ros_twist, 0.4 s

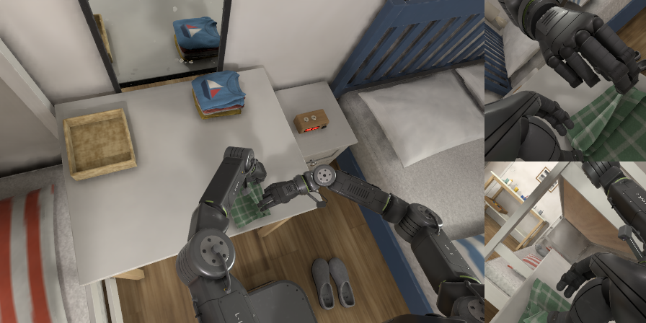R 485 -7 857, -2 51 -86, 0 86 51, 25, tips 13 20 105, 20 58 105, 5 58 106, -9 34 55, -18 32 50. L 579 14 853, -2 20 -98, 0 98 20, 26, tips 13 -20 104, 20 -58 105, 6 -59 106, -8 -34 55, -18 -33 50. Base. Camera 339 274 1748, 32 -27 -91, -35 -93 15

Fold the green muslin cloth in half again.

right_twist: {linear: {x: 0.002, y: 0.043, z: 0.009}, angular: {x: -0.47, y: 0.00, z: 0.00}}
right_gripper: {position: 0.025}
right_thumb: {thumb_x: 0.000, thumb_y: 0.000, thumb_z: 0.000}
right_index: {index_x: 0.000, index_y: 0.000, index_z: 0.000}
right_middle: {middle_x: 0.000, middle_y: 0.000, middle_z: 0.000}
right_ring: {ring_x: 0.000, ring_y: 0.000, ring_z: 0.000}
right_little: {little_x: 0.000, little_y: 0.000, little_z: 0.000}
left_twist: {linear: {x: 0.000, y: 0.021, z: 0.013}, angular: {x: -0.18, y: 0.00, z: 0.00}}
left_gripper: {position: 0.026}
left_thumb: {thumb_x: 0.000, thumb_y: 0.000, thumb_z: 0.000}
left_index: {index_x: 0.000, index_y: 0.000, index_z: 0.000}
left_middle: {middle_x: 0.000, middle_y: 0.000, middle_z: 0.000}
left_ring: {ring_x: 0.000, ring_y: 0.000, ring_z: 0.000}
left_little: {little_x: 0.000, little_y: 0.000, little_z: 0.000}
cmd_vel: {linear: {x: 0.000, y: 0.000}, angular: {z: 0.000}}
